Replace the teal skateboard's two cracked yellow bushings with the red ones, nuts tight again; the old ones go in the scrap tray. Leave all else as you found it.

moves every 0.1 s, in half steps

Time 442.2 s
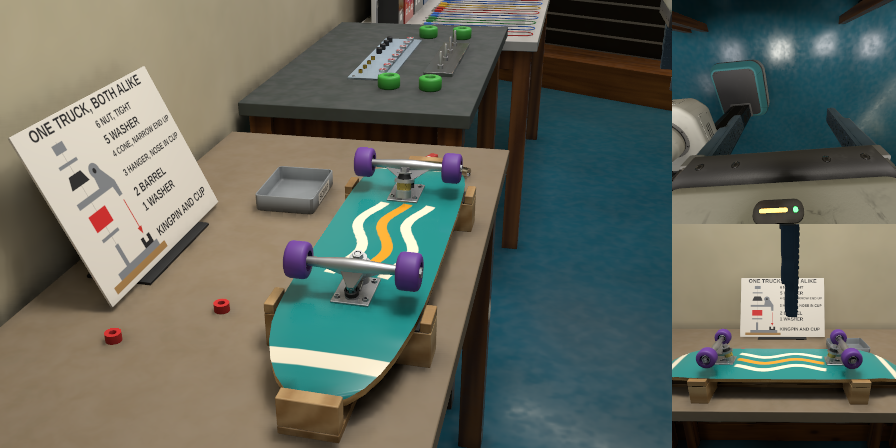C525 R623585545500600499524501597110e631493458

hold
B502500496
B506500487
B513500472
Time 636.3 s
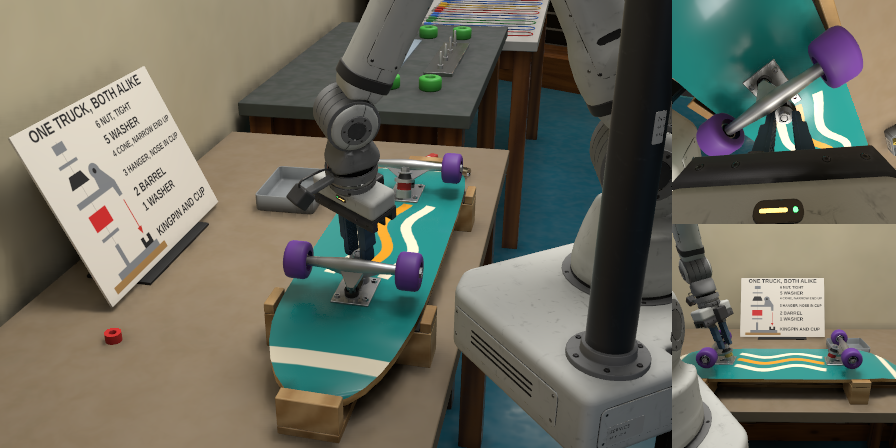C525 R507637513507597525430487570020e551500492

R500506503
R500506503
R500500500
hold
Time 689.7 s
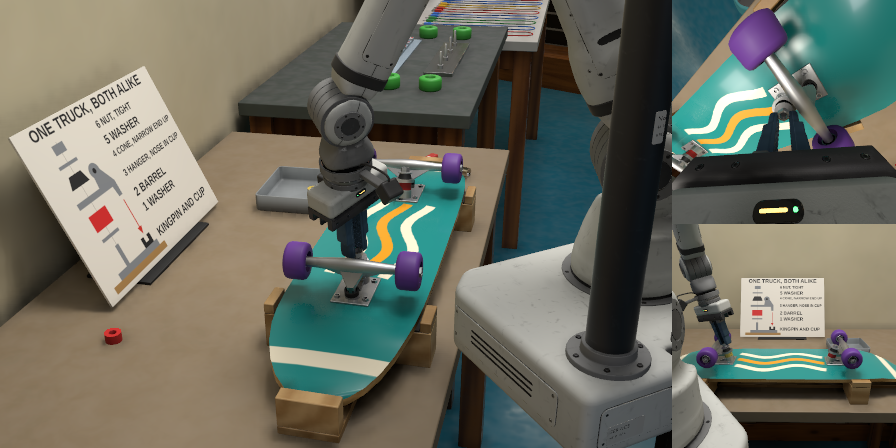C525 R506635514507597525428522434014e551500492

hold
hold
R500494500501520504500
R500484500504550513500
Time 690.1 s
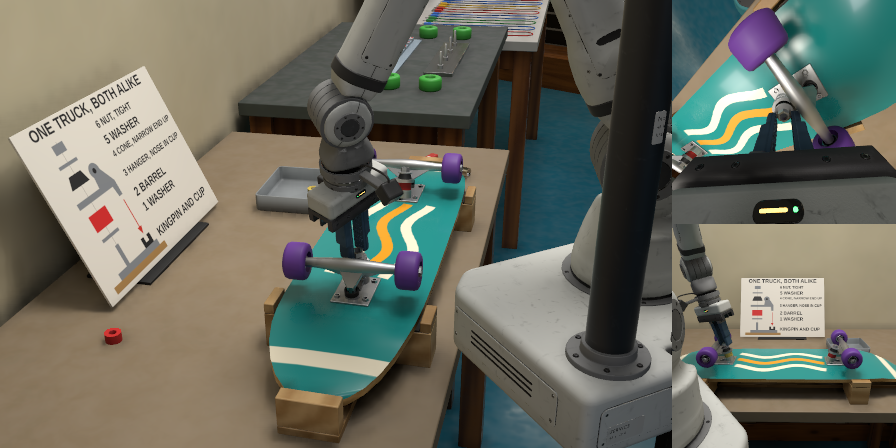C525 R506636514508597525426522437018e551500492

R501482501505578520500
R504490501507592524500
R506498500505598526500
R506500500505598526500
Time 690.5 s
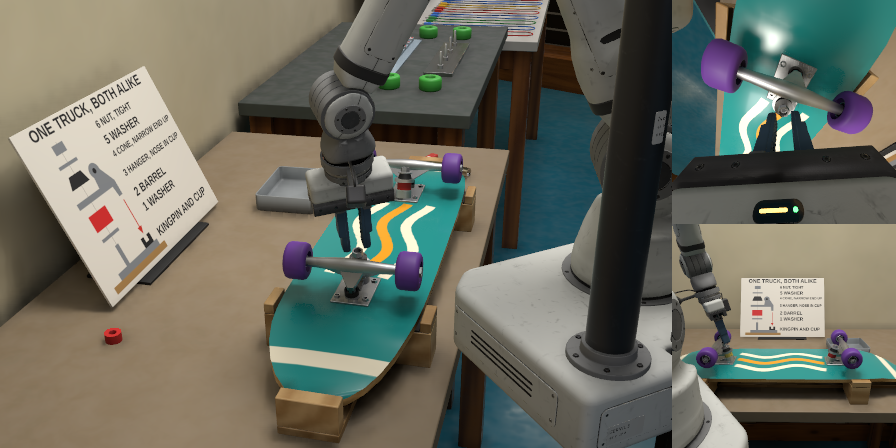C525 R506633514507597525401510491018e554499492

R507500499508598526500
R507500499508598526500
R506500497507600524500
R504500496505600526500
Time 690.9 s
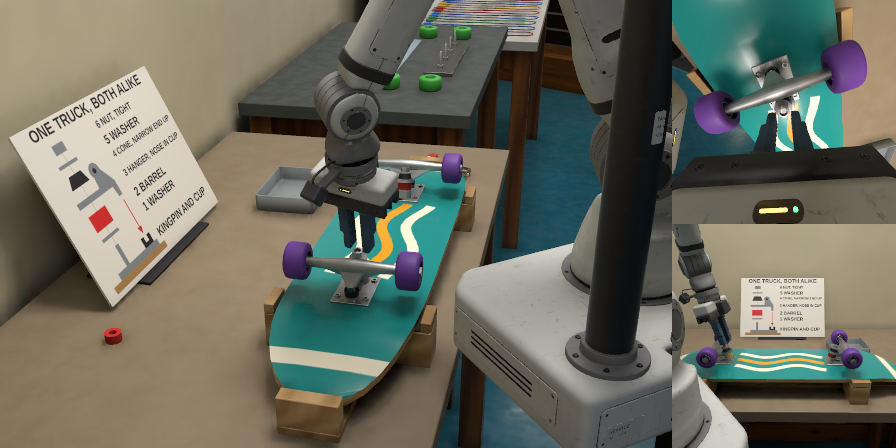C525 R508633514507597525418491557018e554498492

R504500496505600526500
R503502494507598524500
R503506497505574517500
R500514500503538509500
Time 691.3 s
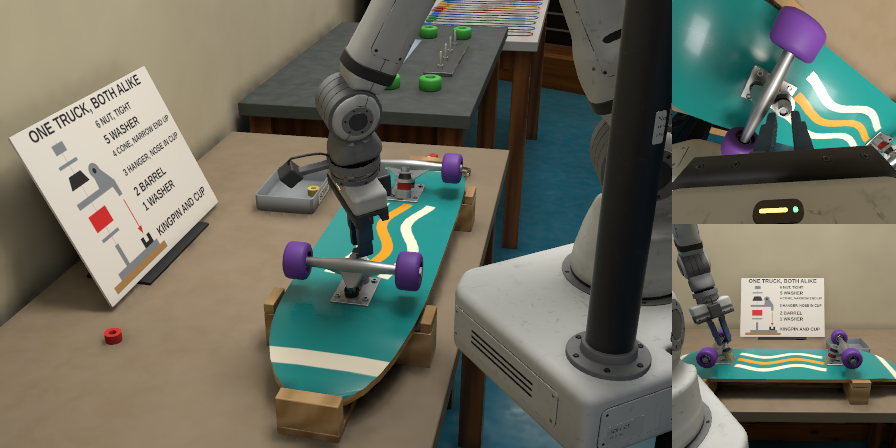C525 R508634513508597525471478593018e554498491

R499514501
R499508501500500500492
hold
R500502500500500500500
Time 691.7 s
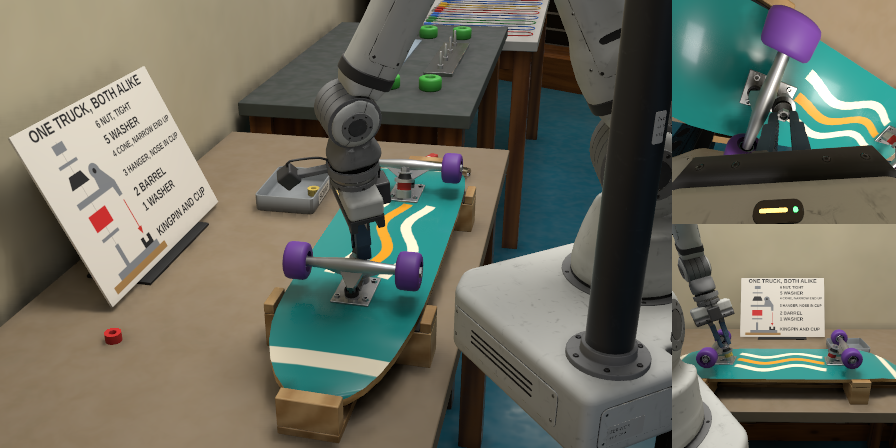C525 R508635513508597525475478594013e552499492

R500500500500500500496
hold
R499500501497472494496
R497500503495428483500
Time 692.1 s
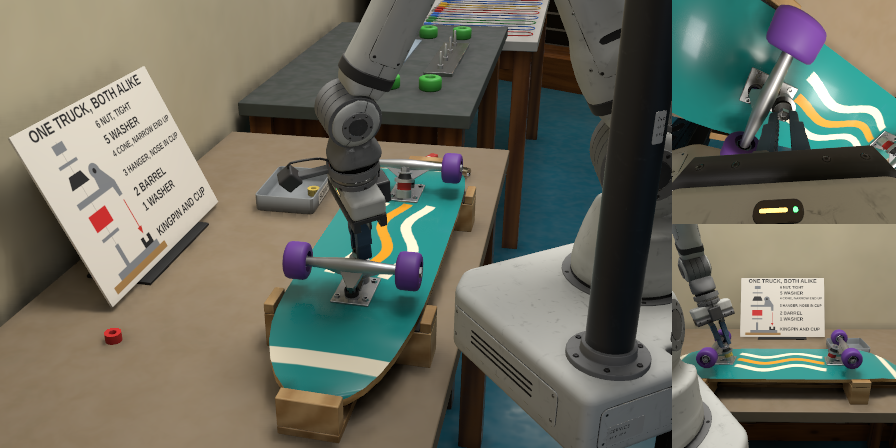C525 R508635513507597525463480591013e553499492

R496500504493396473500
R496500504493386470500
R494500503492384472500
R494500503492384472500
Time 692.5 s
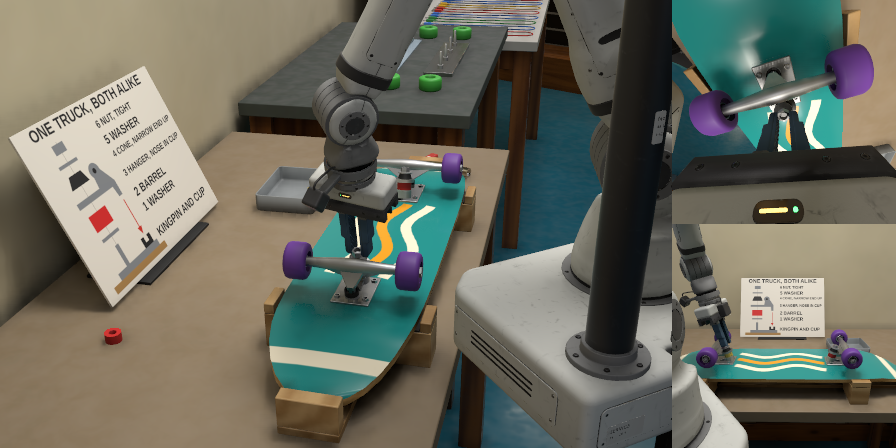C525 R507635514508597525407498537013e552499492

R494500500492384472500
R494502500492384472500
R494502497492384472500
R494502497492384472500
